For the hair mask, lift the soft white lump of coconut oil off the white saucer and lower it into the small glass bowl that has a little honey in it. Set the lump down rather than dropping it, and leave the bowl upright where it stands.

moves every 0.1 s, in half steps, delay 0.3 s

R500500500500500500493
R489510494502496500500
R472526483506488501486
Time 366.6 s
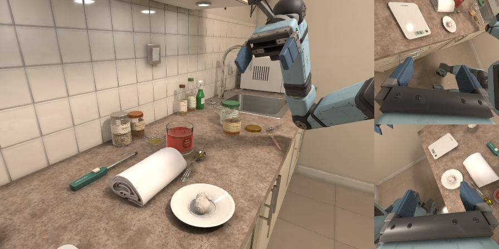C521 R538512375451562439432516571094e608562443 L504531234491558581587464535094e583552151

R458546476510480500500
R447562470512474499492
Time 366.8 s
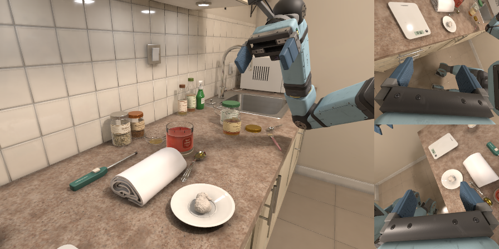C521 R538512374451562438431516571094e608562443 L504531234491558581587464535094e583552151

R444572469515472501500
R449578470515472501493
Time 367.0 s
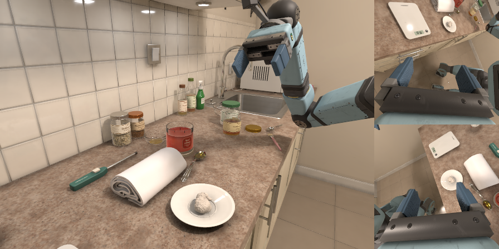C521 R534516372455564438427514567080e607561443 L504531234491558581587464535094e583552151

R453584473515472501500
R456586477515470501493
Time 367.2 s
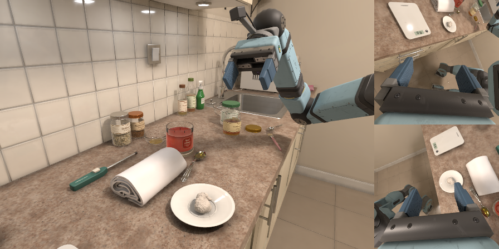C521 R528523369462567437421511560072e606558445 L504531234491558581587464535094e583552151

R461590478515470501500
R465592481515472501500
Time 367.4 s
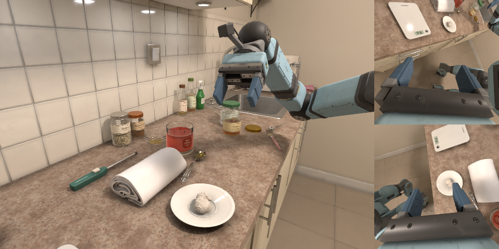C521 R522532365468571437414508551065e604555446 L504531234491558581587464535094e583552151

R470594484516472501500
R475596487515470501500
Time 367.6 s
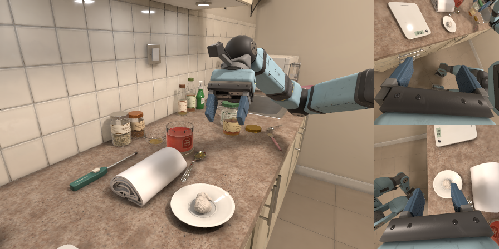C521 R518542363476574437409505541058e601551447 L504531234491558581587464535094e583552151

R479592488515472501500
R483582489512476499500
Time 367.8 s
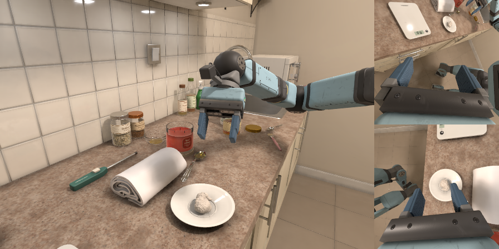C521 R514552361482578439405503532058e598549447 L504531234491558581587464535094e583552151

R487564495510482500500
R491546498506486501500
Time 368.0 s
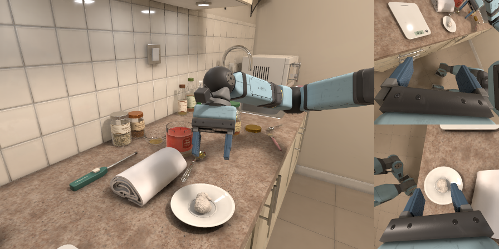C521 R511563359489581442402501521058e594549446 L504531234491558581587464535094e583552151

R498528498504492501500
R500510498
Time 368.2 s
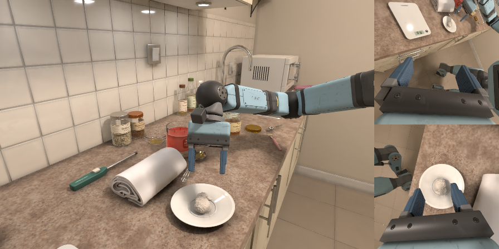C521 R510571358494583445401501512058e591553443 L504531234491558581587464535094e583552151

hold
hold
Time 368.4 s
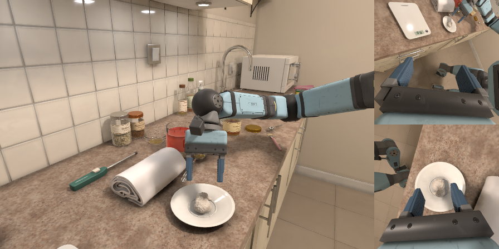C521 R509576358496584446400500508058e590555442 L504531234491558581587464535094e583552151

R500502498
R498516488
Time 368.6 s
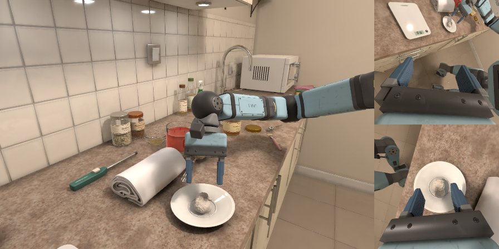C521 R509576358496585447400500507058e590556441 L504531234491558581587464535094e583552151

R497530476
R497542474
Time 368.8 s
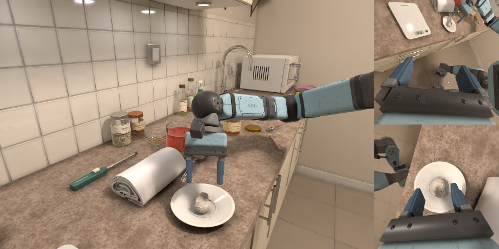C521 R509576358496585447400500507058e590556441 L504531234491558581587464535094e583552151

R497546478e498534480
R499538488
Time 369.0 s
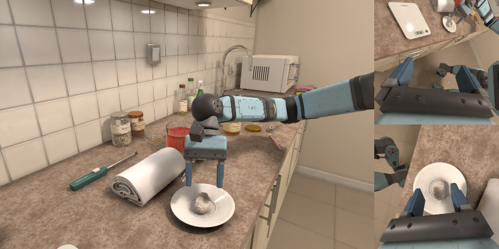C521 R509579356496585447400500507058e589557440 L504531234491558581587464535094e583552151

R501524494
R500512498
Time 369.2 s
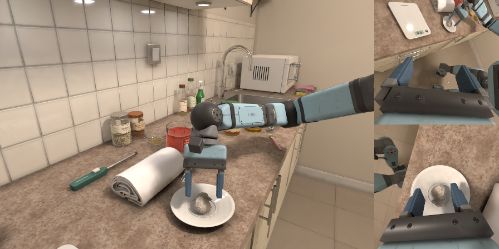C521 R508584353496585447400500507058e589560438 L504531234491558581587464535094e583552151

hold
R500500500
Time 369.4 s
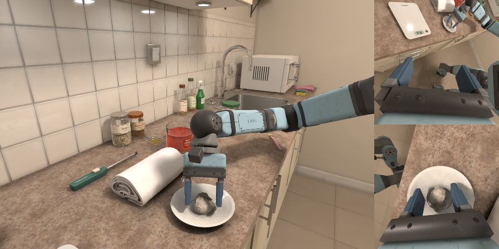C521 R508587352496585447400500507058e589563437 L504531234491558581587464535094e583552151

R500498500500500500474
hold
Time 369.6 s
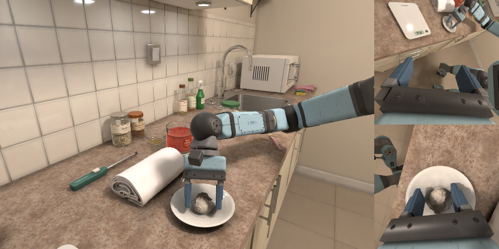C521 R508588352496585447400500507058e589564436 L504531234491558581587464535094e583552151

R500500500
hold
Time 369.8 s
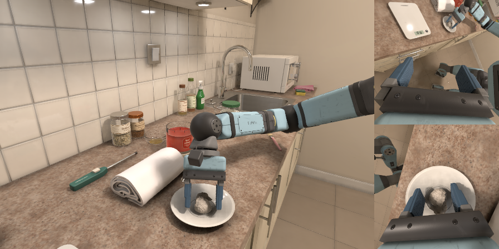C521 R508588352496585447400500507058e589564436 L504531234491558581587464535094e583552151

hold
hold
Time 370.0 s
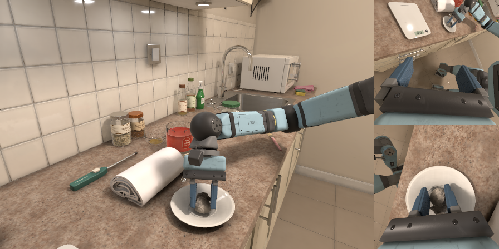C521 R508588352496585447400500507033e589564436 L504531234491558581587464535094e583552151

R500478502
R499456504
R494442511
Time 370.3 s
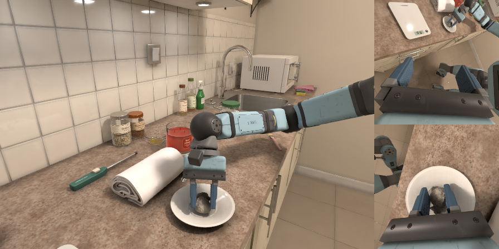C521 R508588352496585447400500507032e589564436 L504531234491558581587464535094e583552151

R491444516
R494466511
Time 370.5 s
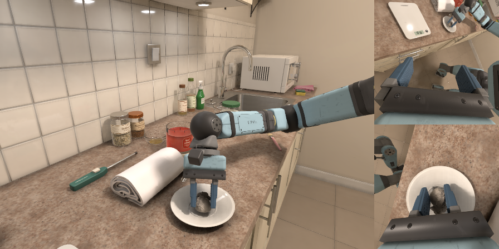C521 R508586352496585447400500507032e589563437 L504531234491558581587464535094e583552151

R499488504
hold
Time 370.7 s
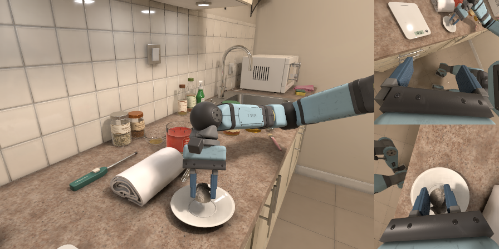C521 R508580353496585447400500507032e587560438 L504531234491558581587464535094e583552151

hold
R491484516500504500500
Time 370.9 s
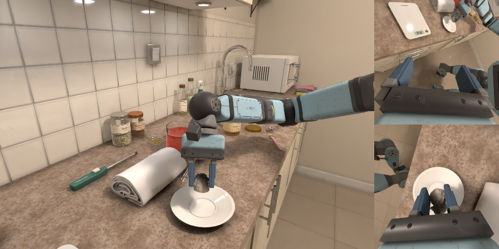C521 R507576354496585447400500507032e587558439 L504531234491558581587464535094e583552151

R479468537500508500500
R467454558500512500500
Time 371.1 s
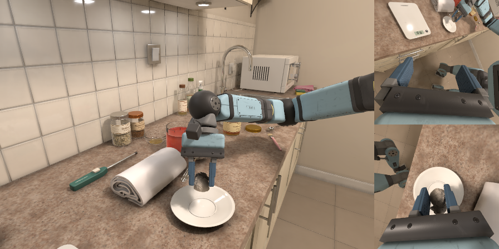C521 R507576355496585447400500507032e587558439 L504531234491558581587464535094e583552151

R458450572498514500500e503472514
R450454582498516500500
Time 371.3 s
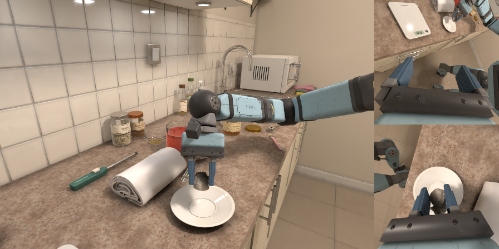C521 R506574356495585447400500509032e587557439 L504531234491558581587464535094e583552151

R448462585500516500500
R445468585500516500500
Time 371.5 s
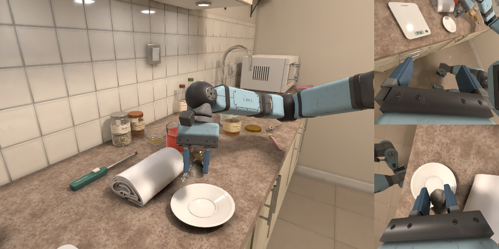C521 R503569362493585447401500513032e587554441 L504531234491558581587464535094e583552151

R443474586500516500500
R443480590500516500500
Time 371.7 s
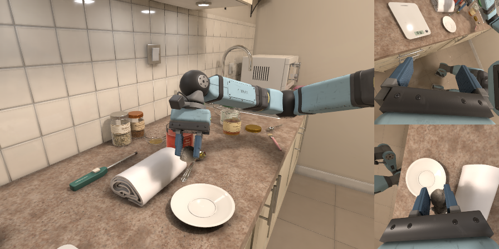C521 R498564371490584447402500519032e587551442 L504531234491558581587464535094e583552151

R443486590498516502500
R443492590498516502500e480500492
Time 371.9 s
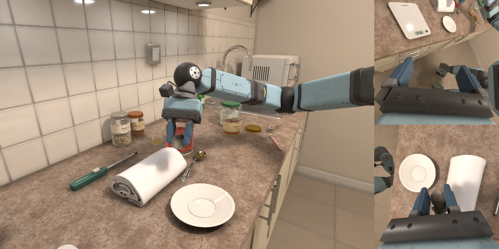C521 R491560380487584448403500525032e586548443 L504531234491558581587464535094e583552151

R444496592500516500500
R444504592500518500500
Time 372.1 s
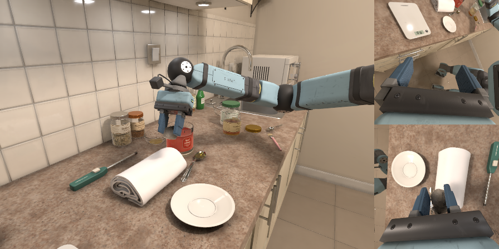C521 R485558390484584448405500530032e585546443 L504531234491558581587464535094e583552151

R448510593500518502500
R452516594500516502500
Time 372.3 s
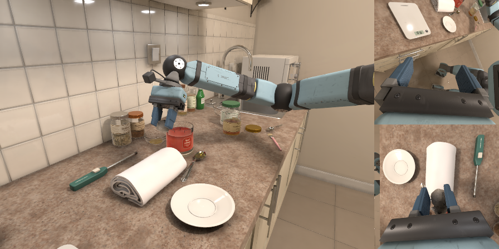C521 R479557400480583448407500536032e583546442 L504531234491558581587465535094e583552151

R457524595500516500500
R467538593500516500500
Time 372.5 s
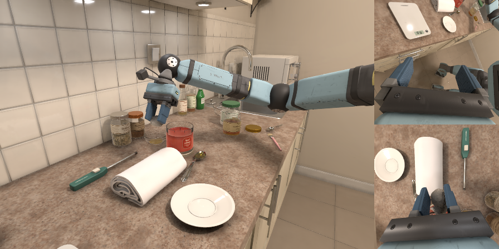C521 R473557411477583449409500542032e579546441 L504531234491558581587464535094e583552151

R478548590500516502500
R496554577500516502500
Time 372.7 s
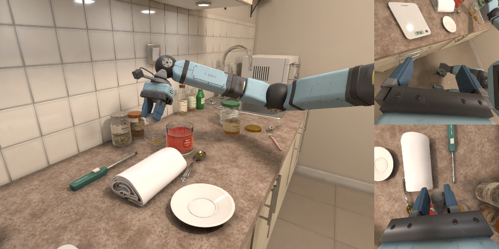C521 R467558421473583451412500547032e576545440 L504531234491558581587465535094e583552151

R508554558502514500500e516514501
R516546537502510500500
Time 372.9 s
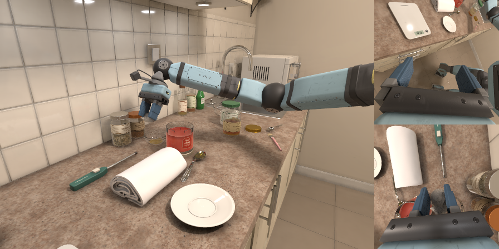C521 R463562431471583452415501553032e574545438 L504531234491558581587464535094e583552151

R514534519500506500500
R510518510
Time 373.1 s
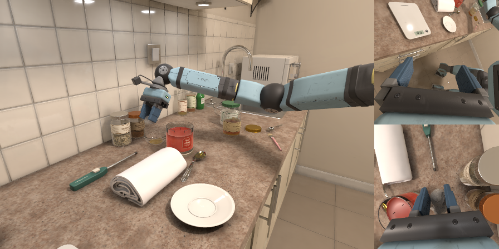C521 R463568440468582453418500558032e574545438 L504531234491558581587464535094e583552151

hold
hold
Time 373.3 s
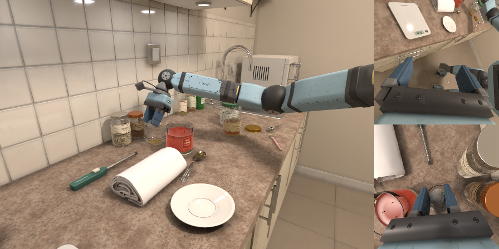C521 R464573444466582455420500561032e576547438 L504531234491558581587464535094e583552151

R500500498
hold
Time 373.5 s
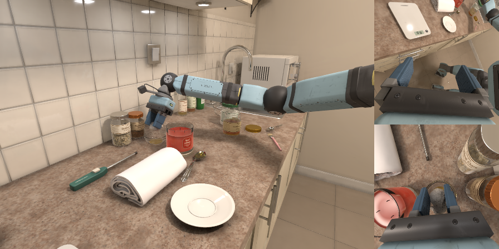C521 R465575446465582455421501561032e577547439 L504531234491558581587464535094e583552151

hold
R500518502
R501536504
